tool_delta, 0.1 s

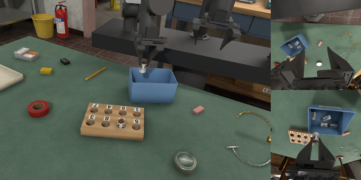R 54 296 577, 2 97 -24, 100 0 8, 20. L 252 233 622, -2 100 -6, 96 0 -30, 75. Camera 1176, 6 57 82, 100 -10 0

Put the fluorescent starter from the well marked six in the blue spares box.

R528516496499502499495
